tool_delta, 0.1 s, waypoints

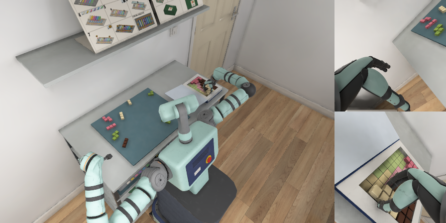R 353 1095 1221, 19 97 -17, -71 25 66, 40, tips 13 13 105, 18 65 106, 3 65 106. L -342 937 478, 0 100 0, 79 0 -61, 81, tips 13 10 103, 18 -89 104, 3 -90 105. Base. Camera 1134, 2 74 67, 100 -3 0

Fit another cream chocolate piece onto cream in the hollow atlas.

R499500501501500501486t500505500i500498499m500498500 L500500500500500501500 B500500500
